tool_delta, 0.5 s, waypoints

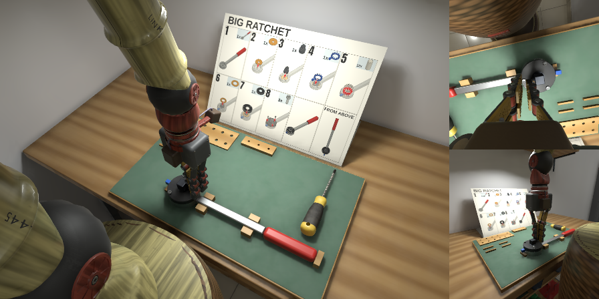R -102 589 408, 0 100 0, -76 0 65, 8. Camera 654, -4 75 66, 100 6 0

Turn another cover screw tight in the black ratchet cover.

R503496502500501572492
